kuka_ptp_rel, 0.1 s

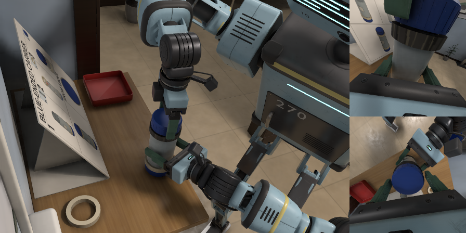R joints -19 122 58 123 -68 84 -81, 411 -274 192, -1 1 -100, 67 75 0, 88. L joints 84 -1 -79 83 102 -22 132, 411 -281 90, -9 -98 -17, -100 9 0, 71. Torso joints 387. Camera 930 27 782, -64 -35 -69, -59 79 15

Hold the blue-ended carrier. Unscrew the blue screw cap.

R: PTP_REL {A1 0.43, A2 0.14, A3 -0.58, A4 0.06, A5 0.10, A6 -0.34, A7 12.43}
L: PTP_REL {A1 -0.06, A2 0.00, A3 0.01, A4 -0.02, A5 0.02, A6 -0.01, A7 -0.07}
L: GRIP(61.6)
